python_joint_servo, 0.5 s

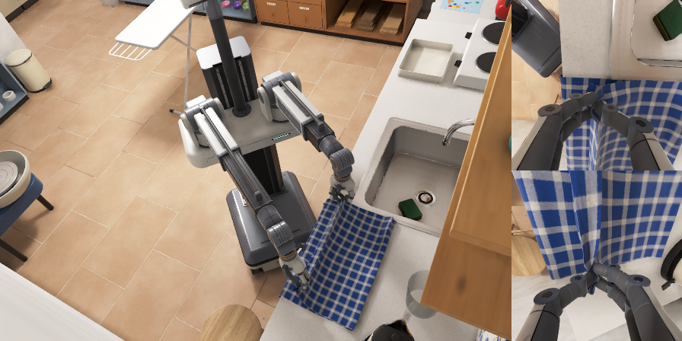R joints -10 92 252 0 -70 -32, 802 -32 989, 37 7 -93, 67 67 32, 0, tips 0 -10 145, 12 3 146, -12 4 148. L joints 8 94 67 0 -94 -144, 532 242 990, 0 1 -100, 71 70 1, 0, tips 0 4 145, 12 -7 146, -12 -9 146. Torso joints 689. Camera 1329 -107 2336, -62 4 -78, 28 94 -17
right.servo_j([-0.182, 1.598, 0.252, 0.000, -1.213, -0.566])
right.gripper.move(0.000)
right.move_thumb(0.000, -0.010, 0.145)
right.move_index(0.012, 0.003, 0.146)
right.move_middle(-0.012, 0.004, 0.148)
left.servo_j([0.145, 1.646, 0.067, -0.007, -1.643, -2.507])
left.gripper.move(0.000)
left.move_thumb(0.000, 0.004, 0.145)
left.move_index(0.012, -0.007, 0.146)
left.move_middle(-0.012, -0.009, 0.146)
torso.move(0.689)

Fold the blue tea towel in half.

right.servo_j([-0.222, 1.584, 0.262, -0.218, -1.360, -0.528])
right.move_thumb(0.000, 0.020, 0.126)
right.move_index(0.012, -0.019, 0.134)
right.move_middle(-0.012, -0.021, 0.132)
left.servo_j([0.171, 1.601, 0.086, 0.129, -1.783, -2.519])
left.move_thumb(0.000, -0.025, 0.126)
left.move_index(0.012, 0.014, 0.134)
left.move_middle(-0.012, 0.014, 0.134)
